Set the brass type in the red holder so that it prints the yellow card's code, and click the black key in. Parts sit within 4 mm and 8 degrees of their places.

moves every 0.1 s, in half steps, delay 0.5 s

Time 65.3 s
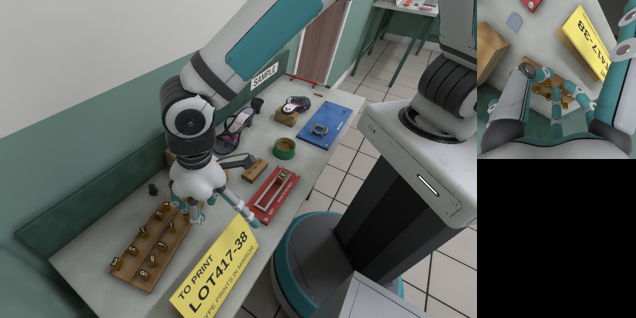C545 R484613324503600501438502422028t500478646i613464629m512518647r487518647l387463629e562489350

R458498492499450501500
R461498495499452501500
R466498499499452501500
R471498506499452501500
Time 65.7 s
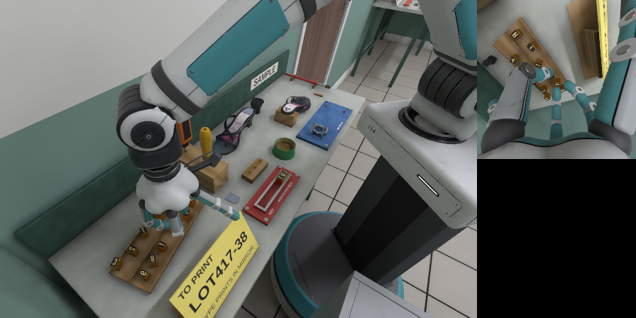C545 R472613318502600501471502404028t500478646i613464629m512518647r487518647l387463629e555497346

R477498517499452499500
R482498527500452500500
R488500532499452501500
R494500537499452501500
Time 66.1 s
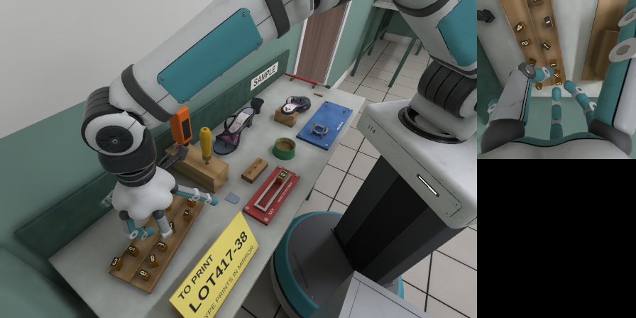C545 R463613316501600501509501400028t500478646i613464629m512518647r487518647l387463629e549504344

R495506541499452501500
R495516544500450500500
R497526545500452500500
R500534545499454501500
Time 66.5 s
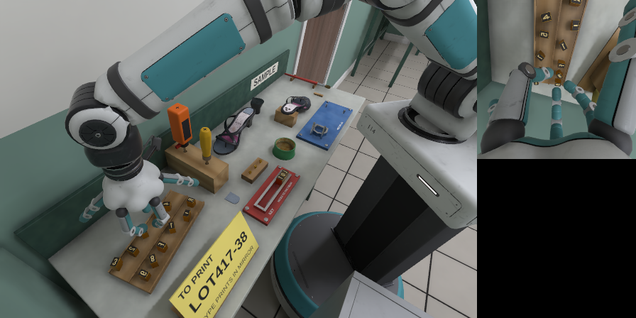C545 R458614320501600501545500411028t500478646i613464629m512518647r487518647l387463629e546508345

R500540543499458501500
R502544540500464500500
R503542535500470500500
R505536531500476500500
